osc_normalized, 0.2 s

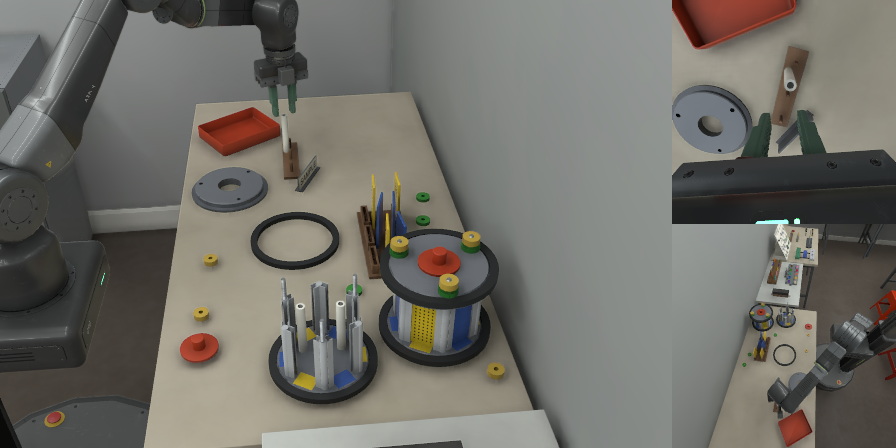R 522 508 140, 0 -1 -100, 94 33 0, 30. Base. Camera 545 -994 903, 5 81 -59, 100 -7 -2

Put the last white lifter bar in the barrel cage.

[-0.005, 0.158, -0.036, 0.003, 0.004, -0.030, 0.46, 0.000, 0.000, 0.000]
